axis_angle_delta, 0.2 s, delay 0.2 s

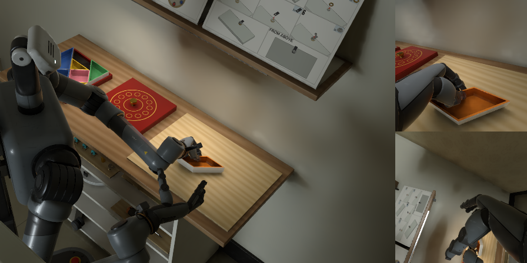R 354 -317 406, 53 84 13, 82 -48 -31, 96, tips 17 -13 122, 29 106 123, 6 107 125, -18 107 121. L 620 28 39, 51 -19 -84, -34 -94 1, 0, tips 16 -42 122, 24 -55 124, 6 -55 123, -13 -41 61. Base. Camera -78 -1035 1399, 39 61 -69, 89 -44 12

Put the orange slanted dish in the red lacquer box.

right position: 0.0 0.0 0.0
left position: 0.1 -0.1 3.7; rotation: -0.01 -0.01 -1.00 2.2; gripper: 0.1; thumb: 0.5 -2.6 -1.2; index: -0.1 1.5 -0.6; middle: 0.0 1.1 -0.5; ring: 0.0 0.0 -0.3
base: 0.0 0.0 0.0
